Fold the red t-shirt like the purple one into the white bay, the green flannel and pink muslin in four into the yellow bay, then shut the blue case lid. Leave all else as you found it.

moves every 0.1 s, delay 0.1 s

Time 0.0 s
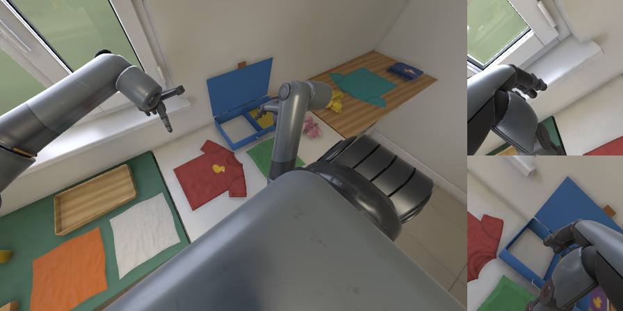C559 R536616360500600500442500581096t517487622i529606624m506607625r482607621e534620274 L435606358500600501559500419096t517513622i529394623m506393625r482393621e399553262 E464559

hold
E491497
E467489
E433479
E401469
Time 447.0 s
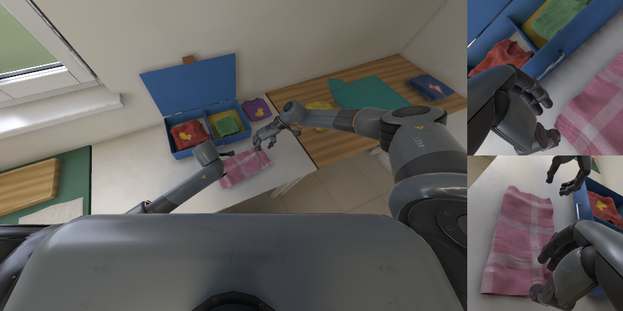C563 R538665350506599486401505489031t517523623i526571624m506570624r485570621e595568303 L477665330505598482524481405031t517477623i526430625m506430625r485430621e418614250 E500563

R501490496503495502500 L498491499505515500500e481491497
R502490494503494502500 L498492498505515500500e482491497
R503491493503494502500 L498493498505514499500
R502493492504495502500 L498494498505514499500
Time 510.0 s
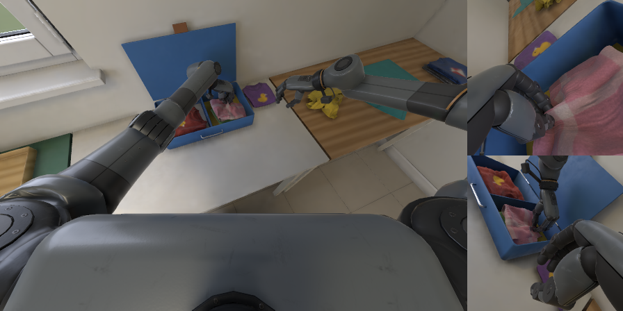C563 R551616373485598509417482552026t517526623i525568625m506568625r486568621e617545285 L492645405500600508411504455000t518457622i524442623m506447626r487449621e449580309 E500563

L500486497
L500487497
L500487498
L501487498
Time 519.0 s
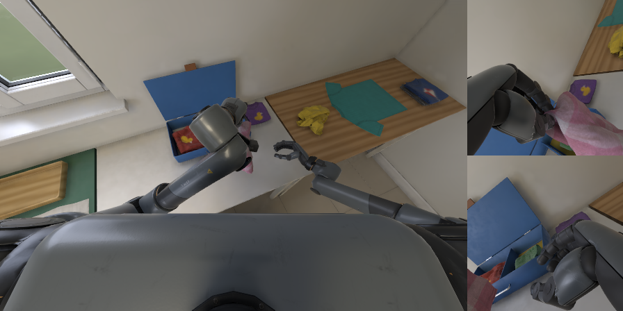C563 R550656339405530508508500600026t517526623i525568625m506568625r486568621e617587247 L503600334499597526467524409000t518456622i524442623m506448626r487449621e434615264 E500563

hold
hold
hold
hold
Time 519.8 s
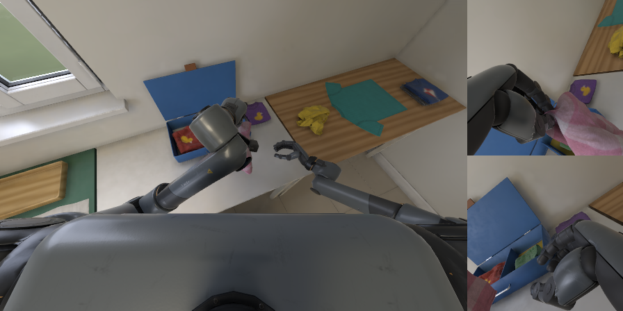C563 R550656339405530508508500600026t517526623i525568625m506568625r486568621e617587247 L503600334499597526467524409000t518456622i524442623m506448626r487449621e434615264 E500563

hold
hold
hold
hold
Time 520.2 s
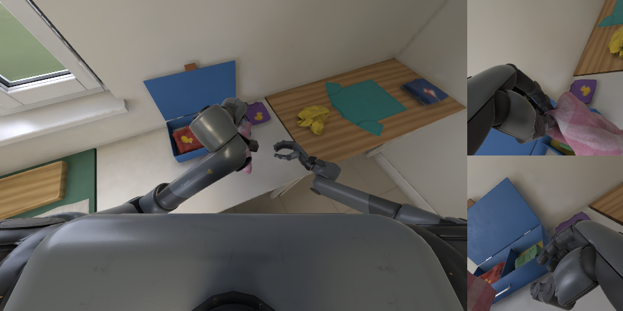C563 R550656339405530508508500600026t517526623i525568625m506568625r486568621e617587247 L503600334499597526467524409000t518456622i524442623m506448626r487449621e434615264 E500563

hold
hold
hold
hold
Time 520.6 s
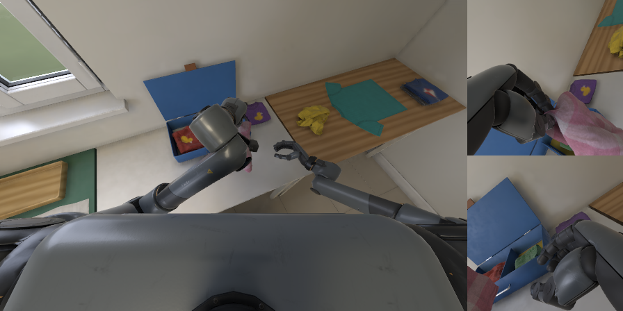C563 R550656339405530508509500600026t517526623i525568625m506568625r486568621e617587247 L503600334499597526467524409000t518456622i524442623m506448626r487449621e434615264 E500563

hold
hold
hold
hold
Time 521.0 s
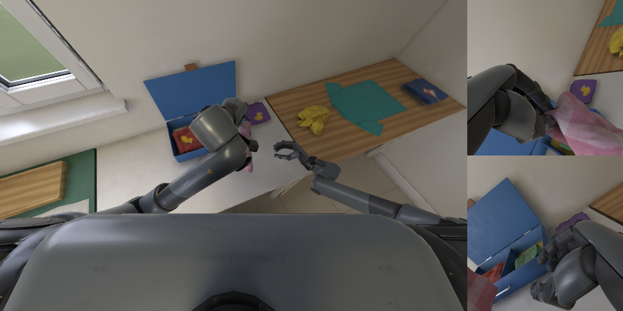C563 R550656339405530508509500600026t517526623i525568625m506568625r486568621e617587247 L503600334499597526467524409000t518456622i524442623m506448626r487449621e434615264 E500563

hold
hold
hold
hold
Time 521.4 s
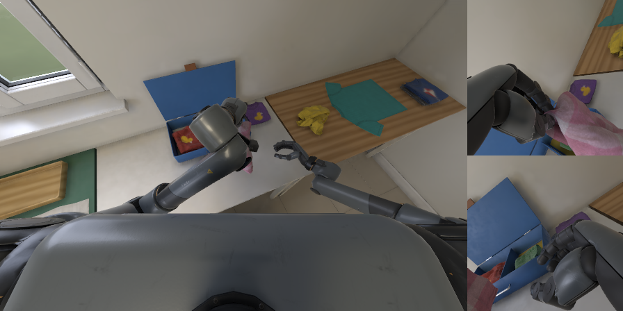C563 R550656339405530508508500600026t517526623i525568625m506568625r486568621e617587247 L503600334499597526467524409000t518456622i524442623m506448626r487449621e434615264 E500563

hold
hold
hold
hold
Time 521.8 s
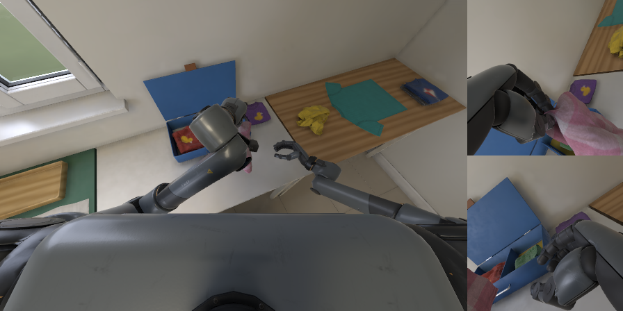C563 R550656339405530508509500600026t517526623i525568625m506568625r486568621e617587247 L503600334499597526467524409000t518456622i524442623m506448626r487449621e434615264 E500563

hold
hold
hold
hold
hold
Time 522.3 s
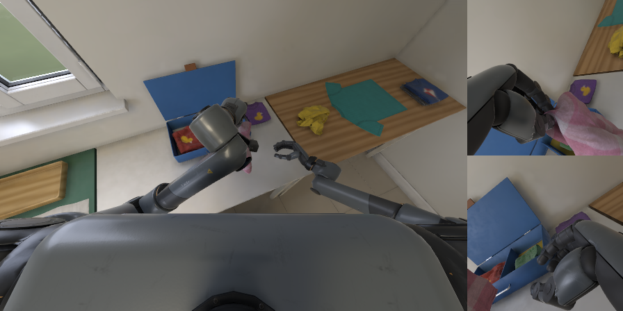C563 R550656339405530508508500600026t517526623i525568625m506568625r486568621e617587247 L503600334499597526467524409000t518456622i524442623m506448626r487449621e434615264 E500563

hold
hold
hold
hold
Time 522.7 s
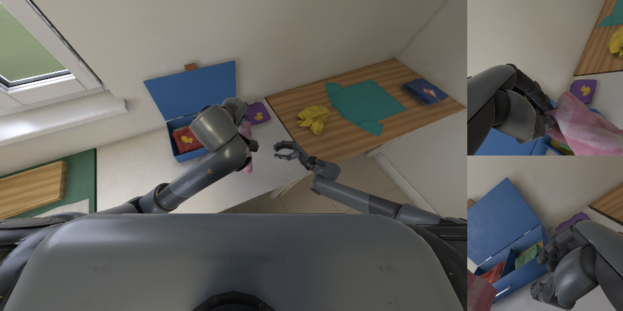C563 R550656339405530508508500600026t517526623i525568625m506568625r486568621e617587247 L503600334499597526467524409000t518456622i524442623m506448626r487449621e434615264 E500563

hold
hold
R499500500500499500500t500498500i500501500m500502500r500502500 L499499500500502500500
R497499500500498500500 L499499500499505501500
R496499500500497500500 L498500501499508501500
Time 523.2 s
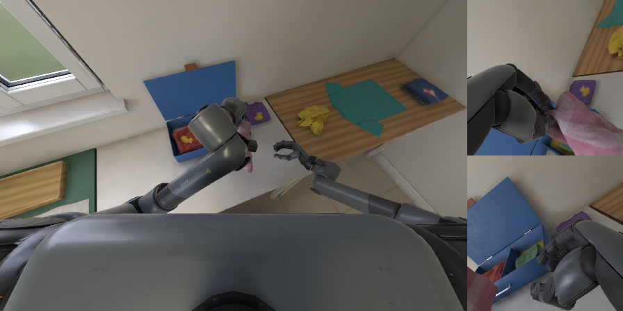C563 R550656339405530507508500600028t517525623i525569625m506569625r485569621e617587248 L503600334500597526464524410000t518456622i524442623m506448626r487449621e433615265 E500563

R495500499500496500500i500501500 L497500502499510501500
R495500499500496501500 L497500503499511502500
R495499500500496501500 L497499503499511502500
R495500500500496500500 L498500502499510502500
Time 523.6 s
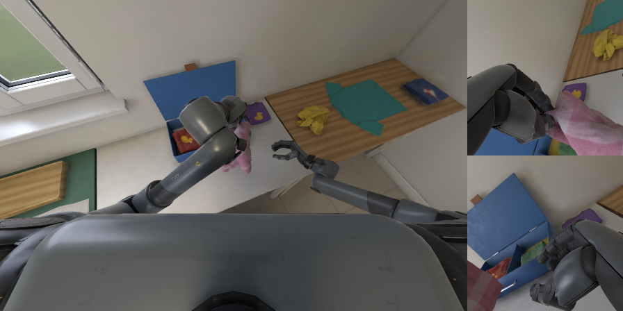C563 R548655338404529502502500600030t517524623i526570625m506570625r485570621e617586251 L502600335501597524450521416000t518456622i524442623m506448626r487449621e430614265 E500563

R495500500500496500500 L498500502499510502500
R495499500500497501500 L498499502499511502500
R494499499500497501500 L497499502499511501500
R494500499500496500500 L497500502499510501500
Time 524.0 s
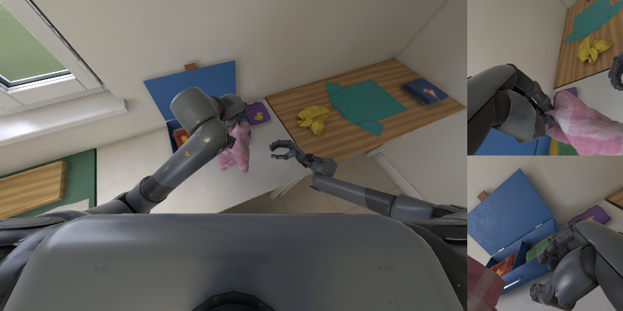C563 R546655338404528497497500600030t517524623i526570625m506570625r485570621e616586254 L501600336502597523437518425000t518456622i524442623m506448626r487449621e427613267 E500563

R495499500500496500500 L497500502499511502500
R495499500500496501500 L497500502499511502500
R495500500500496501500 L498500502499510502500
R495500500499496501500 L498500502499510502500
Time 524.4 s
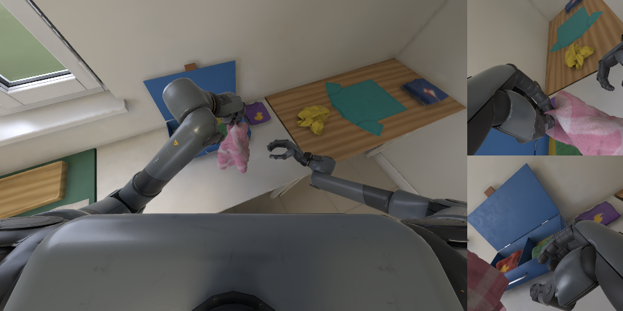C563 R543655338404527491490500600030t517524623i526570625m506570625r485570621e616586257 L500600336502598521425515436000t518456622i524442623m506448626r487449621e424611269 E500563

R495499500500496500500 L497499502499511502500
R494499499500496500500 L497499502499511502500
R494499500500496501500 L498500502498511502500
R495500500500496501500 L498500502498511502500r500501500
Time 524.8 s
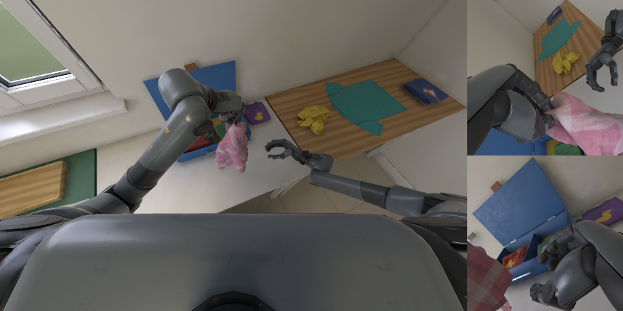C563 R541655337405527485484500599030t517524623i526570625m506570625r485570621e615585260 L499600337502598519415512449000t518456622i524442623m506448626r487449621e421609272 E500563

R495500500500496500500 L498500503499510501500m500513493
R495499500500496500500 L498500502499510501500
R495499500500496501500 L497499502499511502500
R494499499500497501500 L497499502499511502500
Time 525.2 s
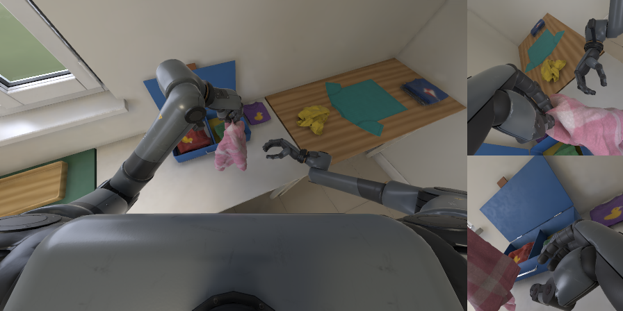C563 R539655337406526479478500598030t517524623i526570625m506570625r485570621e614586263 L498600338503599517407509464000t518456622i524442623m506448626r487450621e420607275 E500563

R494500499499497500500 L498500502499510502500
R495500500500496500500 L498500502499510502500t503476488
R495499500500496501500 L498500502499510502500
R496499500500497501500 L498500502499509501500
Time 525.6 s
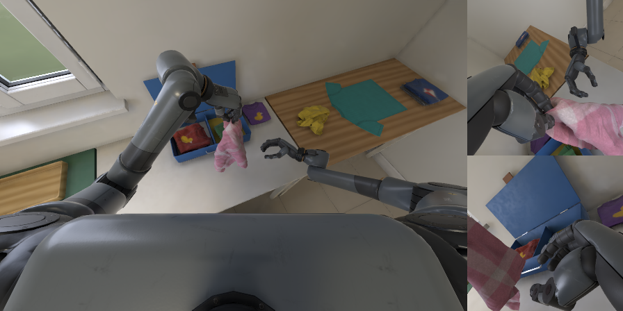C563 R536655337407525474473500596030t517524623i526570625m506570625r485570621e613586266 L497600339502599515402505479000t518456622i524442623m506448626r487450621e419604279 E500563

R497500500500498500500 L498499501499506501500
L499499500499503501500
hold
hold
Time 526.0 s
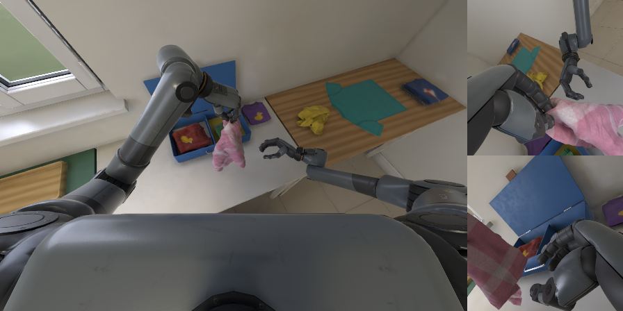C563 R535655337407524471471500596030t517524623i526570625m506570625r485570621e612586268 L496600339502599513401503487000t518456622i524442623m506448626r487450621e419603282 E500563

R500499500
hold
R500500500
hold
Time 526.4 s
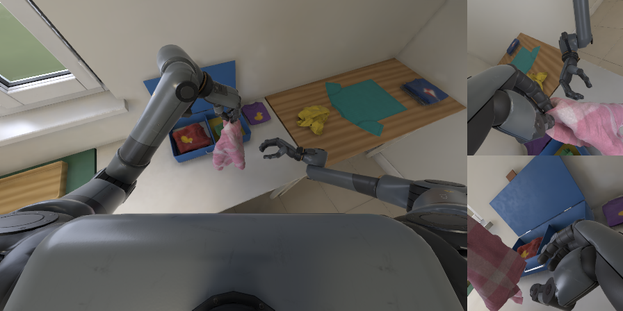C563 R535654337407524472471500596030t517524623i526570625m506570625r485570621e612586268 L496600339502599513401503487000t518456622i524442623m506448626r487450621e418603282 E500563

hold
hold
hold
hold
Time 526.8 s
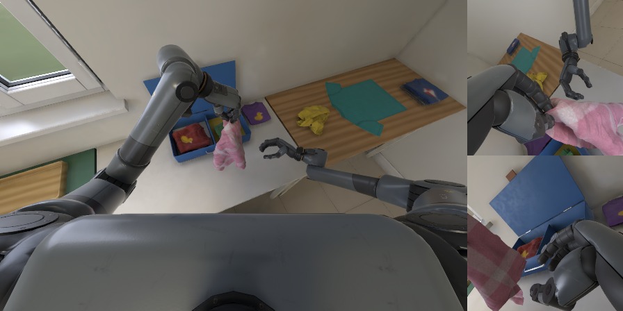C563 R535654337407524472471500596030t517524623i526570625m506570625r485570621e612586268 L496600339502599513401503487000t518456622i524442623m506448626r487450621e418603282 E500563

hold
hold
hold
hold
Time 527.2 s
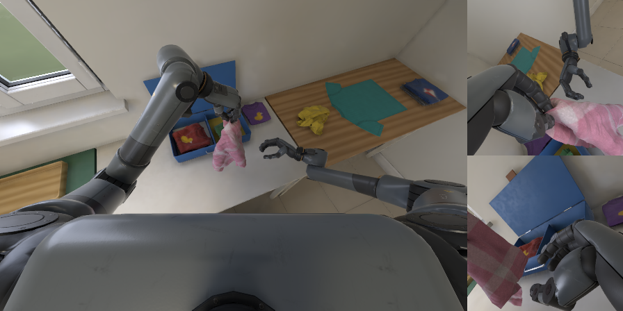C563 R535654337407524472471500596030t517524623i526570625m506570625r485570621e612586268 L496600339502599513401503487000t518456622i524442623m506448626r487450621e419603282 E500563

hold
L500500500
hold
hold
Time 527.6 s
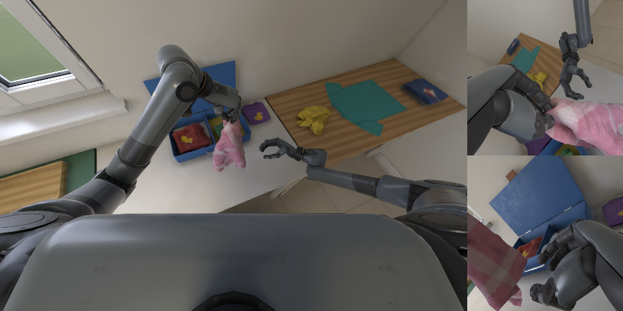C563 R535654337407524472471500596030t517524623i526570625m506570625r485570621e612586268 L496600339502599513401503487000t518456622i524442623m506448626r487450621e419603282 E500563

hold
hold
hold
hold
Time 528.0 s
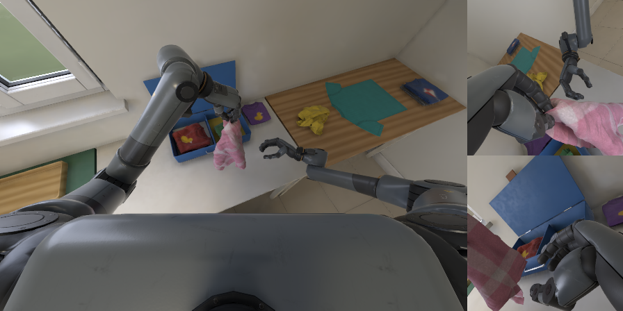C563 R535654337407524472471500596030t517524623i526570625m506570625r485570621e612586268 L496600339502599513401503487000t518456622i525442623m506448626r487450621e419603282 E500563

hold
hold
hold
hold
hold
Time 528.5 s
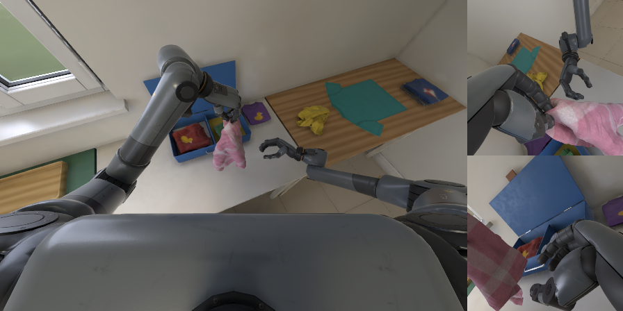C563 R535654337407524472471500596030t517524623i526570625m506570625r485570621e612586268 L496600339502599513401503487000t518456622i524442623m506448626r487450621e419603282 E500563

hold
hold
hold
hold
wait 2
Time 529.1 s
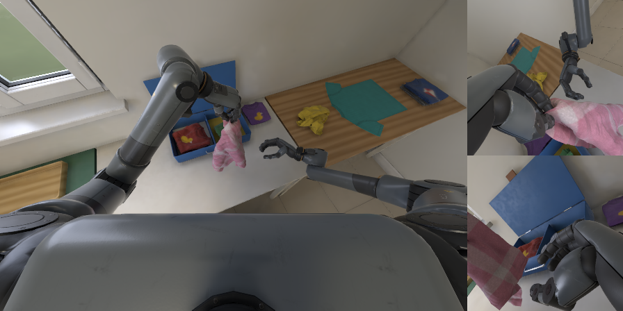C563 R535654337407524472471500596030t517524623i526570625m506570625r485570621e612586268 L496600339502599513401503487000t518456622i525442623m506448626r487450621e419603282 E500563

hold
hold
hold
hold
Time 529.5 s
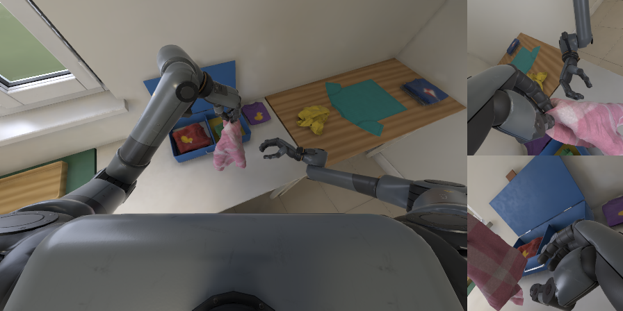C563 R535654337407524472471500596030t517524623i526570625m506570625r485570621e612586268 L496600339502599513401503487000t518456622i524442623m506448626r487450621e419603282 E500563

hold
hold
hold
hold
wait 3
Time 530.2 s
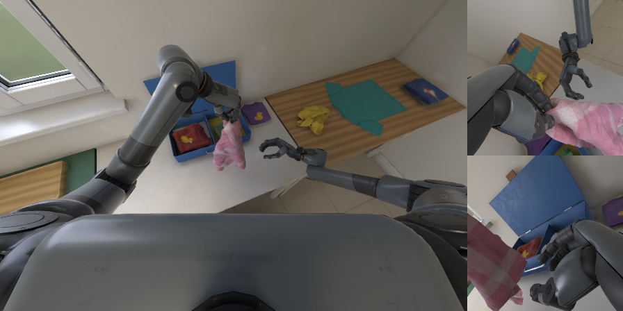C563 R535654337407524472471500596030t517524623i526570625m506570625r485570621e612586268 L496600339502599513401503487000t518456622i524442623m506448626r487450621e419603282 E500563

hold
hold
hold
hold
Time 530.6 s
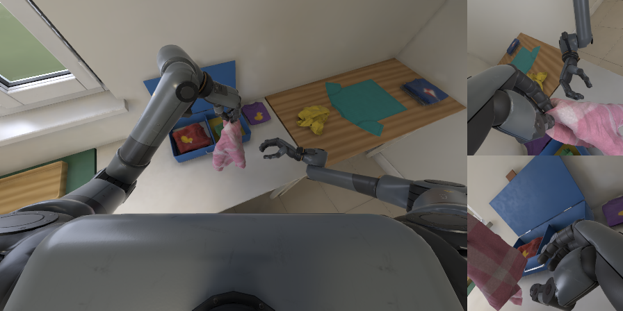C563 R535654337407524472471500596030t517524623i526570625m506570625r485570621e612586268 L496600339502599513401503487000t518456622i524442623m506448626r487450621e419603282 E500563

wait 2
R498497504500497499500t500497500i500502500m500502500r500503500
R497494508501493498500t500493500i501507500m500507500r499507500
R495491512502490497500
R492490514502487496500
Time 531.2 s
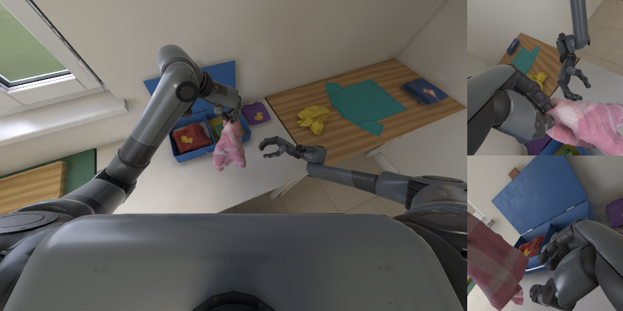C563 R534653338409526467466500594034t517521623i526572625m506572625r485573621e612585271 L496600340502599513401503487000t518456622i524442623m506448626r487450621e418603282 E500563

R491489516502486496500
R491490515502486496500
R490492514502486496500
R490493513503486496500
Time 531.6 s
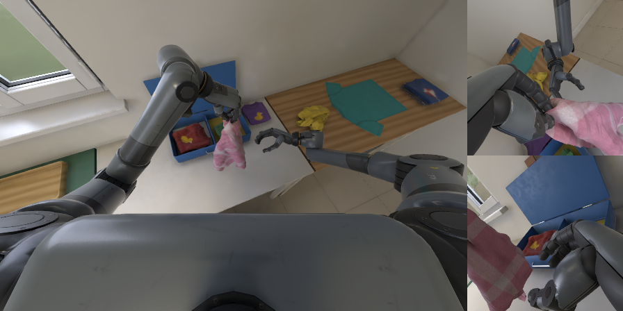C563 R531649344419532451448500585043t517517623i526577625m506577625r485577621e606582283 L496600339502599513401503487000t518456622i524442623m506448626r487450621e419603282 E500563

R489495512503486496500
R487497511503486496500
R483498509503485497500
R479498507502485498500
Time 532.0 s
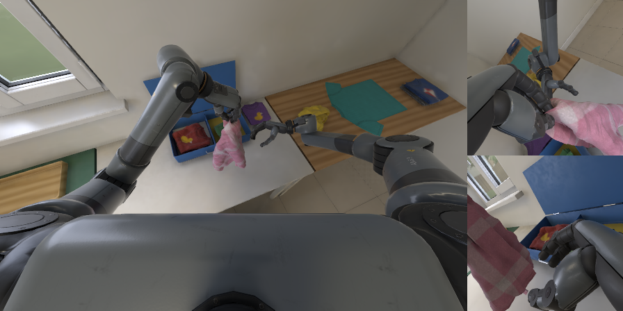C563 R527647349434539436431500572043t517517623i526577625m506577625r485577621e596581295 L496600339502599513401503487000t518456622i524442623m506448626r487450621e418603282 E500563

R475498505502486498500
R475498504503487498500
R478499502503489498500
R484499501502492498500
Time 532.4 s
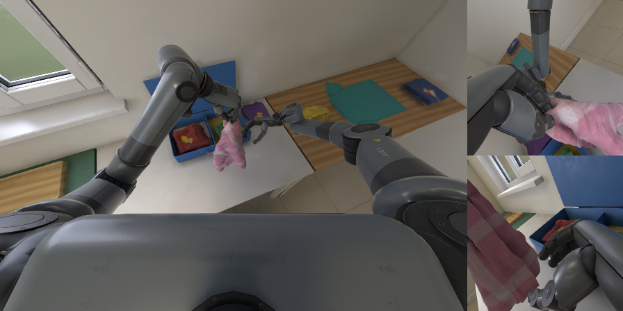C563 R517647351450543425417500555043t517517623i526577625m506577625r485577621e580582303 L497600339502599513401503487000t518456622i524442623m506448626r487450621e419603282 E500563

R492499500501496499500
hold
hold
hold
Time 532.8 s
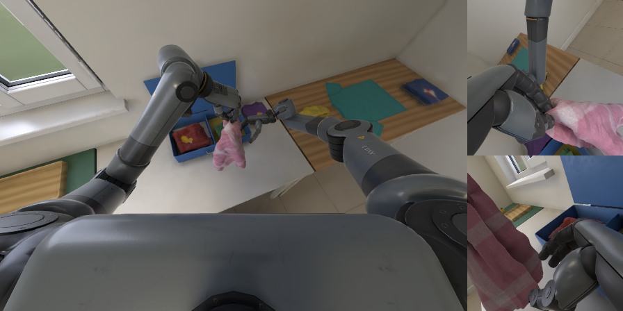C563 R513647351457545422413500549043t517517623i526577625m506577625r485577621e574583305 L497600339502599513401503487000t518456622i524442623m506448626r487450621e419603282 E500563

hold
hold
hold
hold
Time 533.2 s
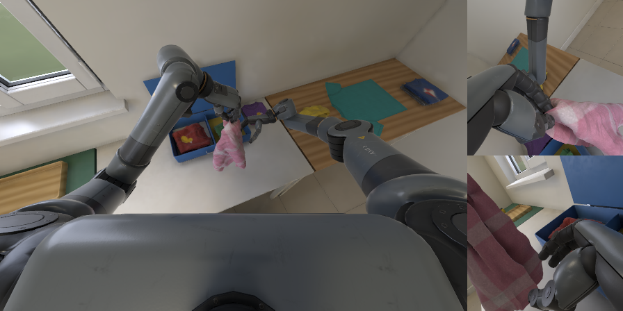C563 R513647351456545422413500549043t517517623i526577625m506577625r485577621e574583305 L497600339502599513401503487000t518456622i524442623m506448626r487450621e419603282 E500563

hold
hold
hold
hold
R499501497
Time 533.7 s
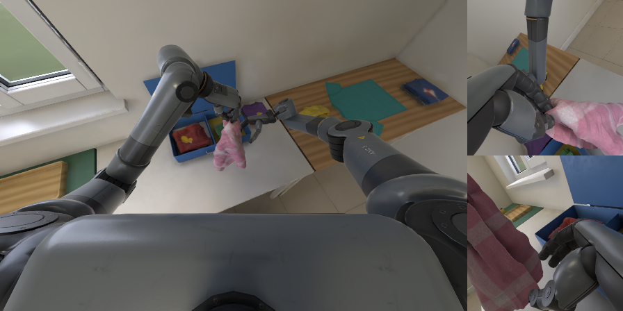C563 R513647351456545422413500549043t517517623i526577625m506577625r485577621e574583305 L496600339502599513401503487000t518456622i524442623m506448626r487450621e419603282 E500563

R499502494
R499503491
R499503489
R499503488
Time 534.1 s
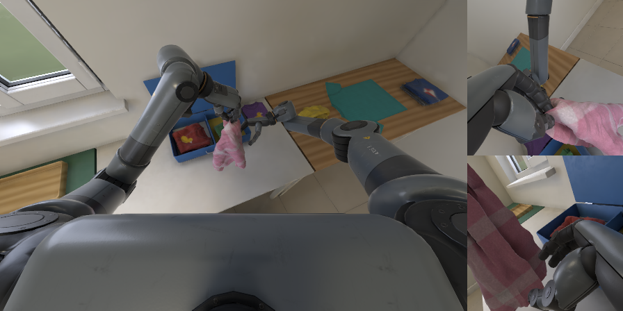C563 R513648348457545422413500549043t517517623i526577625m506577625r485577621e577582305 L496600339502599513401503487000t518456622i525442623m506448626r487450621e419603282 E500563

R498503487
R498503487
R498503488
R498503491
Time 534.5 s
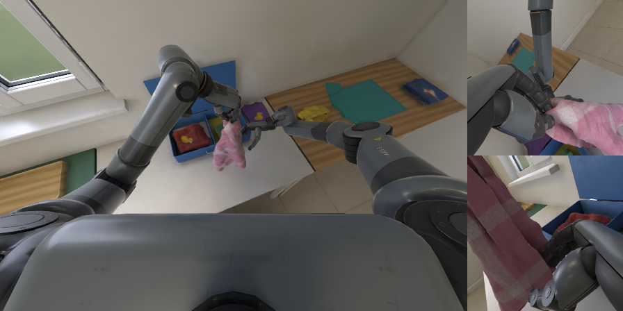C563 R512649342456545422413500549043t517517623i526577625m506577625r485577621e582581303 L496600339502599513401503487000t518456622i524442623m506448626r487450621e419603282 E500563

R499502493
hold
hold
hold
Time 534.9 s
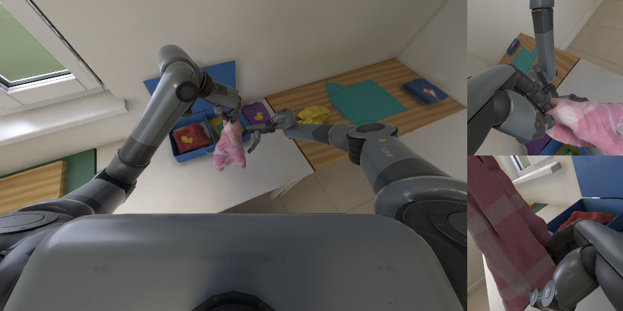C563 R512650340456545422413500549043t517517623i526577625m506577625r485577621e585581302 L496600339502599513401503487000t518456622i524442623m506448626r487450621e419603282 E500563

hold
hold
hold
hold
hold
